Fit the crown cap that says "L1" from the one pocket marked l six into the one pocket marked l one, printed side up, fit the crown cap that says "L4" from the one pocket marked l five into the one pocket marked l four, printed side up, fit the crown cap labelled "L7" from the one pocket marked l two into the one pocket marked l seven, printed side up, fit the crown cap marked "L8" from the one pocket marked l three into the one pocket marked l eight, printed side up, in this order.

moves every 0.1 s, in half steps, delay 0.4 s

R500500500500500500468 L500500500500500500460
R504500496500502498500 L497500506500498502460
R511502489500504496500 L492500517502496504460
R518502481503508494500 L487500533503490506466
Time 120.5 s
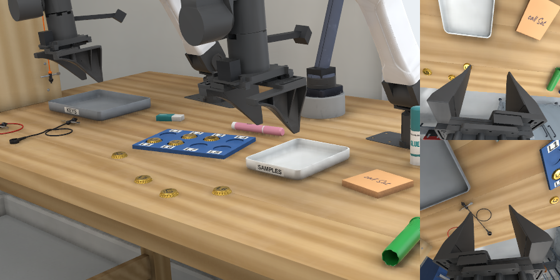C516 R427572624502600501561500421075 L517573507501600501561501420075

R528502472503510492500 L482498549505486508500
R539502463503514490500 L474496564505480512500
R550500456501518488500 L469496576507476515500
R557500449499524488500 L462496589509472517500
R563500443499526486500 L459498597508468519500
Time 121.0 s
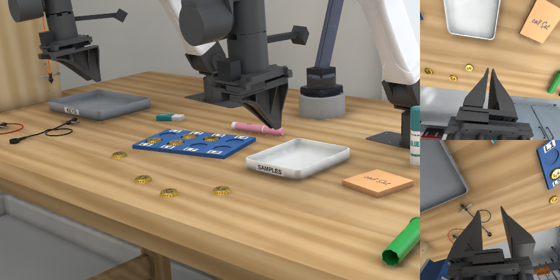C516 R429572623504600502559499419043 L516574510498600502563503422008

R565504439499528484500 L455500604510466519500
R569508440500528482500 L455504606510466521500
R570510438500528482500 L454506608510466521500
R571510440502528480500 L458508609510466521500
R571516440506528476500 L459512607510464521500
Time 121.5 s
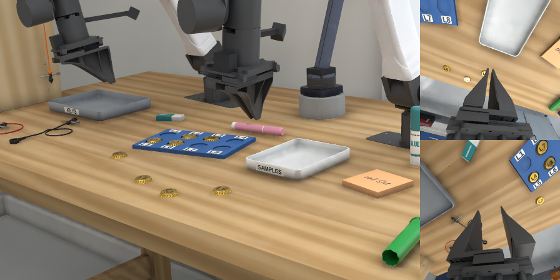C516 R440572612513599500545494411043 L508573527486599506576515437008

R571524440510528473500 L457516605510464521500
R571532440513526471500 L457524603510464521500
R570536438514524473500 L455530602510466519500
R567540440514522475500 L457538601510466519500
R565546441516522475500 L459548597509468517500
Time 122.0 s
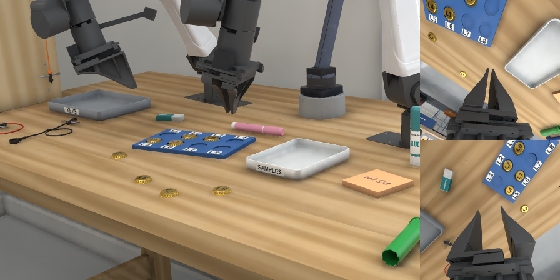C516 R455574599526596497525490404043 L498575550470595507586531460008

R559550449514520479500 L465550585507472515500
R550552456510518483500 L468546573507476515500
R539546465505514488500 L473542556505480510500
R530538477503510490500 L482538541503486508500
R519528486 L492530525502490504500
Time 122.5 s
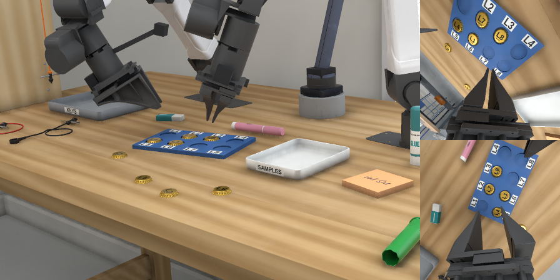C516 R469582587544590500506497400043 L489583571456590504588544485008

R511518493502504496500
R506510497 L499510506
hold
hold
hold
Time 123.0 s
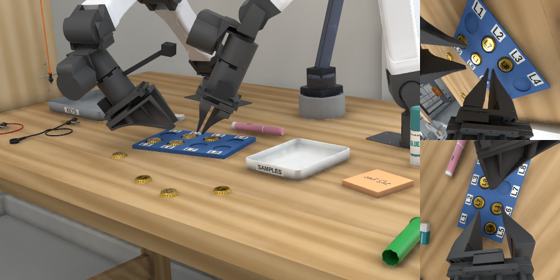C516 R475590581550587499498500400043 L484590581449586501586551497008

R507518493500498502500 L486504499502502504500
R509532487499496506500 L470504497501504508500
R512538483499496508500 L462504499501508510500
R507538487499496508500 L460504499501506510500
R499542494501496510500 L466508499
R490552501505496512500 L474512502
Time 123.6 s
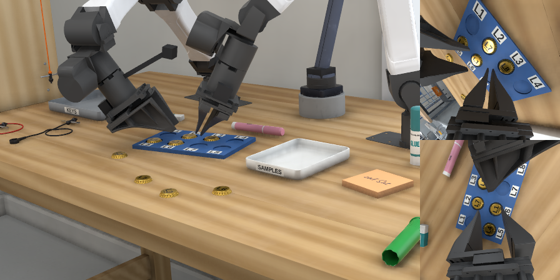C516 R476591580549587499497500400043 L483590581448585502585552497008

R481566508509496517500 L482514500
R473586514512494521500 L484514499500502500500
R482586519515494517500 L480512500
R492582519517494514500 L476514500
R494580520 L476512500
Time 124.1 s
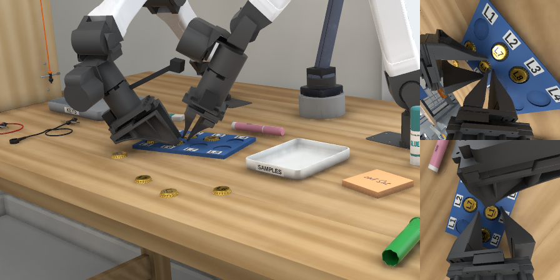C516 R476597578545589499500499400043 L476593581444583504582556495008

L472510500
L472502500
L472492500
L472490500
L470488499
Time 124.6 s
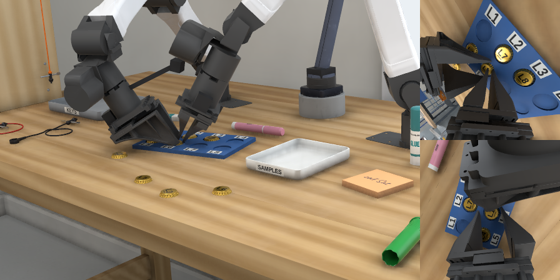C516 R476597578544590499501498400043 L474593581446584505583555493008

L470488499
L470486499
L470486499
L470486499501498512500
L470486497
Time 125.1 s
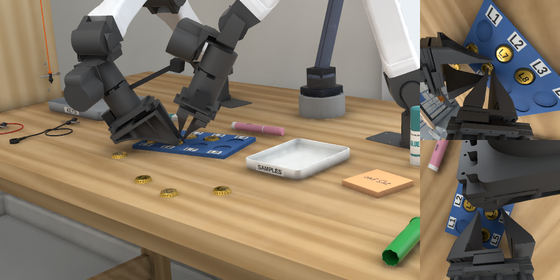C516 R476598578544590499501498400043 L474592581447585505585553493008

L470486499
hold
L470484497
L470484497
hold
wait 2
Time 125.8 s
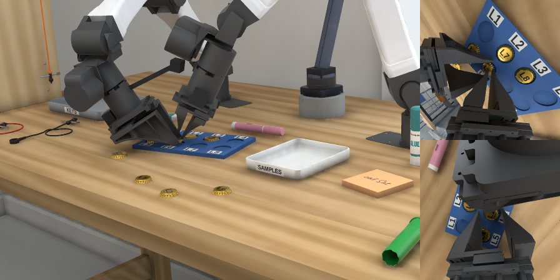C516 R476598578544590499501498400043 L474591581448585505585553493008

L470482499
hold
L468482497501496512500
hold
R492580519517496514486
L470482497
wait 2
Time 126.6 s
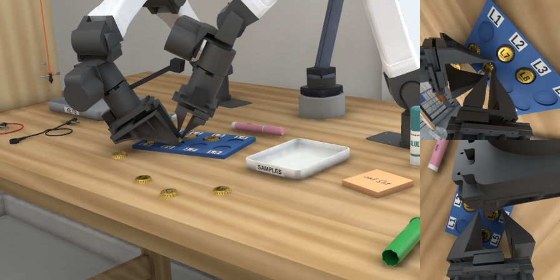C516 R476598578544590499501498400043 L474591581448585505585553493008

hold
R492580521519494514497
hold
R492580521
hold
R488568517513496515500 L488484499
R481548510507498515500 L522488500499496512500
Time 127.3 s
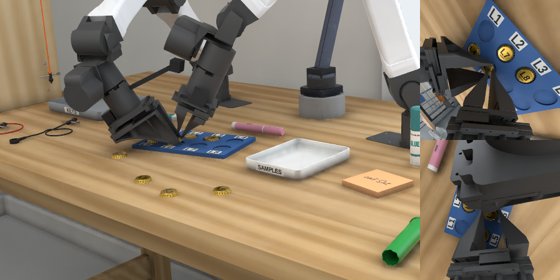C516 R476598578545589499500498400031 L474591581448585505585552493008

R484520503503500510500 L536484499
R492488497500502502500 L530476503
R499468494498502500500 L509468511
R498460498496502500500 L503470514
R493464509496500502500 L502474518
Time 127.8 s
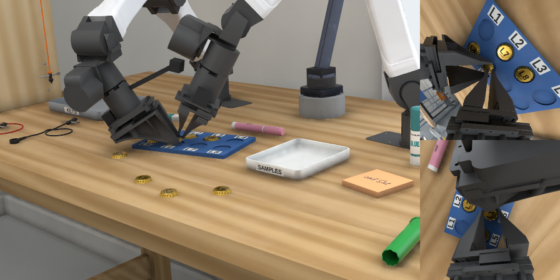C516 R476597578545589498500498400031 L476591581445584504583555494008

R492474525496500504500 L500476520
R488486547497500506500 L498478522
R484498571 L498482522
R483508577 L498492518
R486514571500500502500 L501502514500500500500
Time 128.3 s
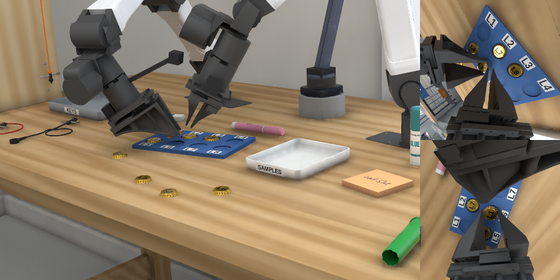C516 R476592579546589498499498400031 L479586584444583504583556494008

R492514551 L501506508
R495508530 L499506506
L500506502
hold
L502508500
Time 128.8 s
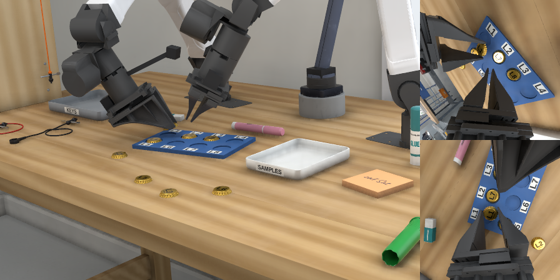C516 R473593592544590497499498400031 L479584587444583504583556494008

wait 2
R494508505502500502500
R489518509
R489522509
R492522505502500500500
R492516501
R490510499
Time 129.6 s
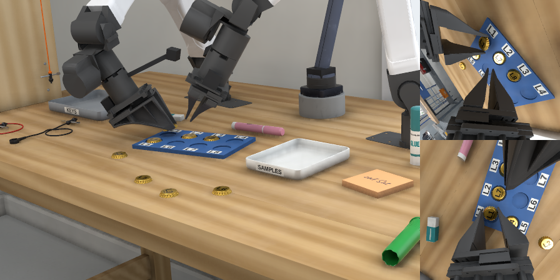C516 R473594595544590498499498400031 L479584588444582504582557494008

R486504497
R486502499500500502512
hold
hold
hold
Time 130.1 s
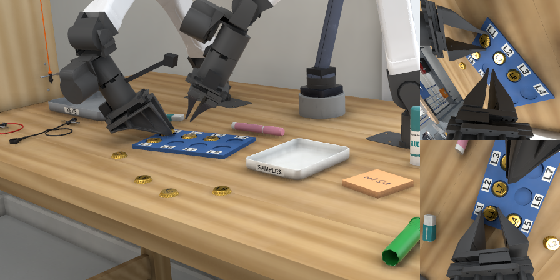C516 R471597595544590499499499400031 L479584588444582504582557494008

R492500499
R492490499498500502500
R492480497
R496482500
R496486498
hold
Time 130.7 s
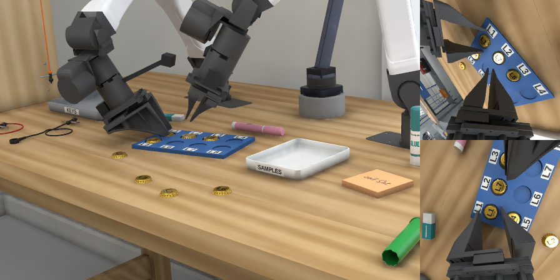C516 R470597595543590498499499400043 L479584588444582504582557494008

hold
R495490488 L488508499
R492486475498498498500 L474510498
R485486461 L456514500
R484494452502500496500 L446518501
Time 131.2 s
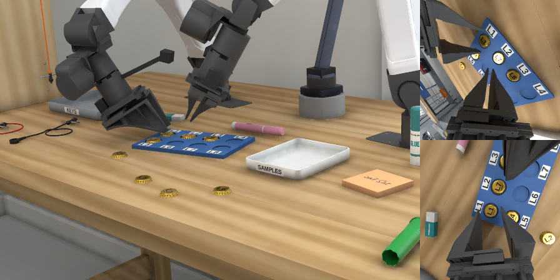C516 R470595595544590499499499400043 L479584588444582504582557494008

R484502454 L448520501
R485506461502500496500 L456520500
R490504475 L472516500
hold
hold
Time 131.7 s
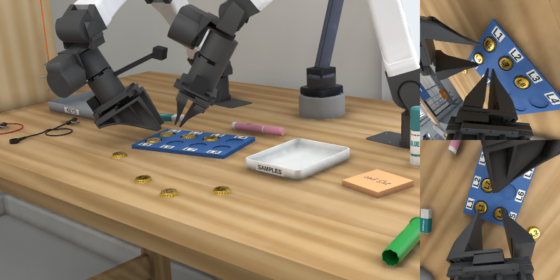C516 R467593588544590498499498400043 L472587588444583504583556494008

hold
hold
R504514498500498498500 L490506499502498500500
R506528499 L484514499502496500500
R500542500502496502500 L482518500
R492552505505494508500 L482518500
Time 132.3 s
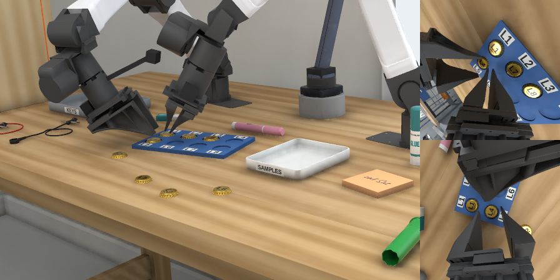C516 R465593585545589498499498400043 L468590588444583503583556494008

R479564508509494515500 L482514496
R473582512510492521500 L482512498500500500500
R483582515513492517500 L478510498
R493576515513492511500 L476512498
L476512498
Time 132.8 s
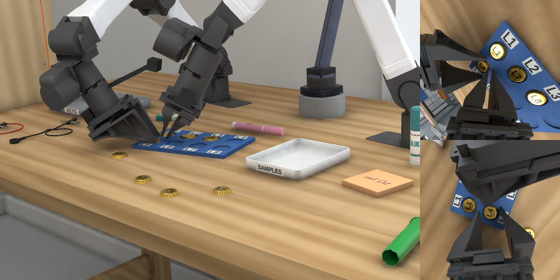C516 R465597584544590499501499400043 L466593588445583503583556495008

L476512498
R493576515 L476502498
L474494498499498506500
L474492498
L476492498
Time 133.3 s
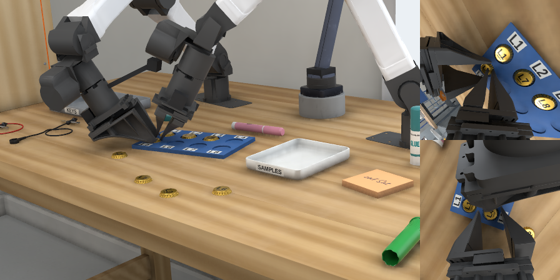C516 R465598584544590499501499400043 L463593588446584504584554495008

L474490498
L474490498
L474488498
L474486496
L472486498
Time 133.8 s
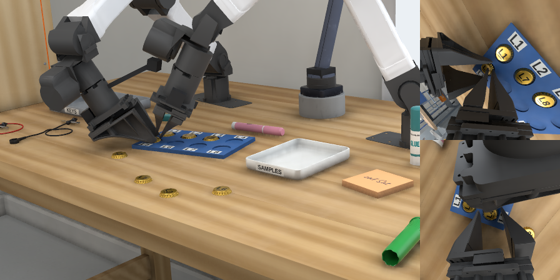C516 R465598584544590499501499400043 L463592588447585504584553494008

L472486498
hold
hold
L474484498
hold
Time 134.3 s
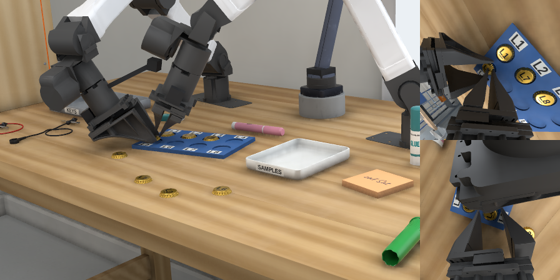C516 R465598584544590499501499400043 L462592588448585504585552494008

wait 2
L472482498
hold
L472482498
hold
R493576515515492511486
hold
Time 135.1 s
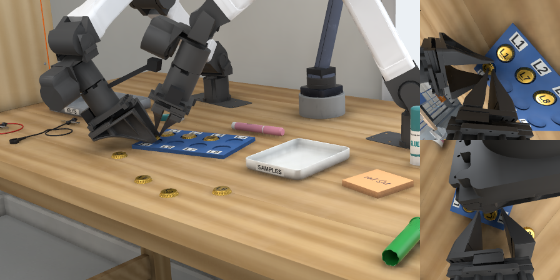C516 R465598584544590499501499400043 L462591588448585504585552494008

R492576517
hold
hold
R492576517513492511497
hold
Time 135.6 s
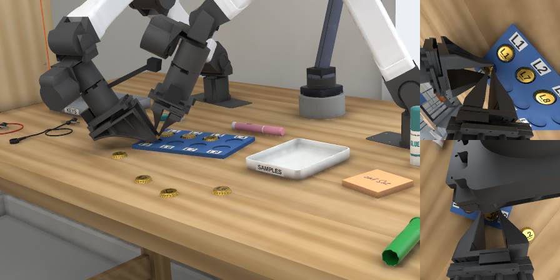C516 R465598584544590499501499400031 L462591588448585504585552494008

hold
R485556511509496513500 L508488499
R480536504503498512500 L538490501
R486506501499500506500 L550488498
R498478498498500500500 L544484500500498504500
R506466495498500500500 L542478504
R511462493 L550476504
R519468492496500502500 L566478504500500500500
R531476491 L578482505
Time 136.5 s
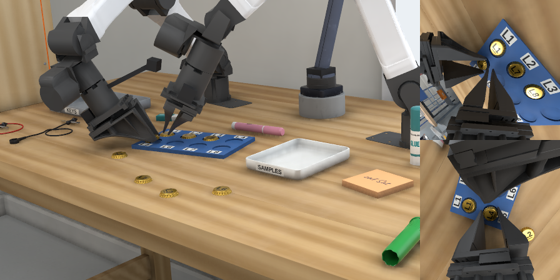C516 R465597584545589499500499400031 L468590588445584503583555495008

R553484489 L588484506
R574492484500500498500 L596486506
R594496480500500496500 L600488505
R604500477 L602490503
R611500475498500496500 L598492502
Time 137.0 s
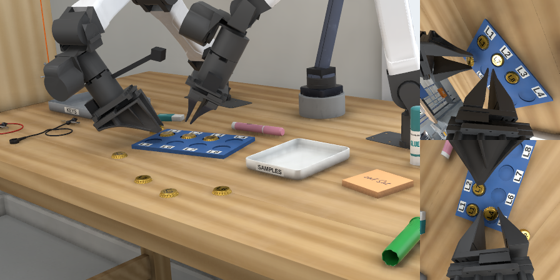C516 R469592583545589498500498400031 L480585589445583503583556495008

R611502475 L592494502
R604502479498500496500 L582496501
R594504482 L570500500
R573508488500500496500 L554504501
R555512493 L536506501
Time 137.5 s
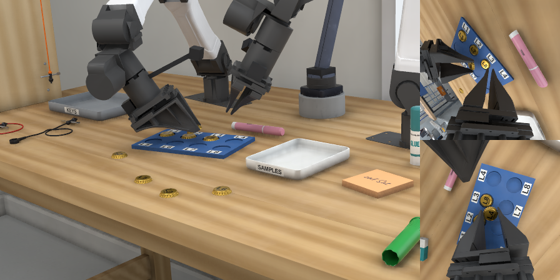C516 R489592579547588499500498400031 L501582590444583503583556495008

R534506497500500498500 L522504500
R516500497
hold
hold
hold
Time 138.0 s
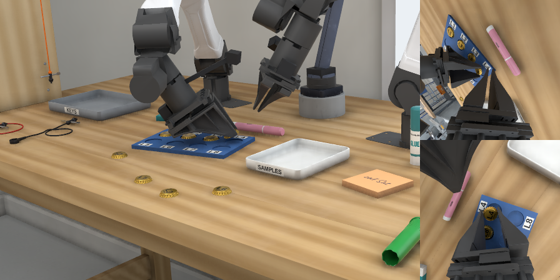C516 R506594576549587499500499400031 L513582591445583503583555495008

R503500492496500498500
R501502488494502497500
R501508490
R499512494
R496512498
R494508497500500498500
